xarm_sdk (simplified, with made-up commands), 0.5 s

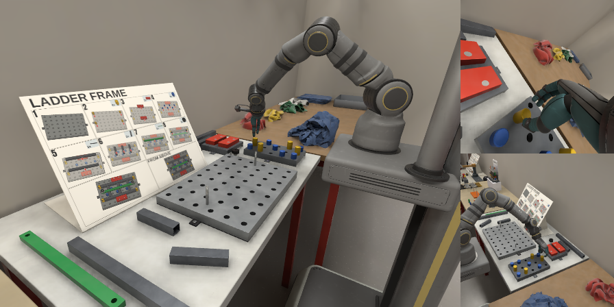R 528 -114 61, 0 0 -100, 25 -97 0, 35, tips 13 16 105, 20 63 105, 5 63 105. Base. Camera 89 883 388, 46 -81 -37, -86 -50 3
arm.set_servo_cartesian([527.7, -114.4, 61.1, -179.9, 0.1, 14.7])
arm.set_gripper_position(368)
arm.move_thumb(13.0, 15.9, 104.6)
arm.move_index(19.8, 63.5, 105.2)
arm.move_middle(5.3, 63.2, 105.3)
base.move(0.0, 0.0, 0.0)

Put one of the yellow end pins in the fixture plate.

arm.set_servo_cartesian([526.7, -115.5, 44.3, -179.9, 0.1, 14.7])
arm.move_thumb(12.9, 15.0, 104.6)
arm.move_index(19.8, 63.0, 105.5)
arm.move_middle(5.2, 62.7, 105.4)
base.move(0.1, -0.1, 0.0)
